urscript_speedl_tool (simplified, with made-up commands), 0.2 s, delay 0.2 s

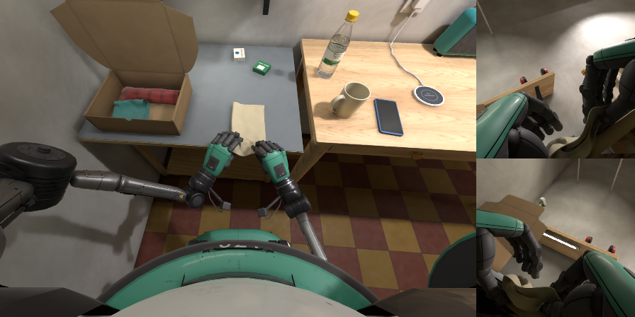R 59 524 305, -42 41 81, -19 -91 36, 0, tips 15 37 125, 20 51 126, 4 52 126, -12 47 122, -28 49 110. L -2 523 320, 51 41 76, -24 91 -33, 45, tips 16 -10 125, 21 -68 124, 4 -71 124, -13 -69 122, -28 -72 109. Base. Head 0 55. Camera 543, 0 89 46, 100 0 0

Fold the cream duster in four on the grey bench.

right: speedl(in_tool([0.000, 0.000, 0.000, 0.00, 0.00, 0.00]), a=5)
right: rq_move(255)
right: set_thumb([0.000, 0.000, 0.000])
right: set_index([0.000, 0.000, 0.000])
right: set_middle([0.000, 0.000, 0.000])
right: set_ring([0.000, 0.000, 0.000])
right: set_little([0.000, 0.000, 0.000])
left: speedl(in_tool([0.000, 0.000, 0.000, 0.00, 0.00, 0.00]), a=5)
left: rq_move(195)
left: set_thumb([0.000, -0.019, -0.005])
left: set_index([0.000, 0.010, -0.004])
left: set_middle([0.000, 0.012, -0.001])
left: set_ring([0.000, 0.005, 0.000])
left: set_little([0.000, 0.009, 0.000])
set_base([0.000, 0.000, 0.00])
set_head([0.00, 0.00])
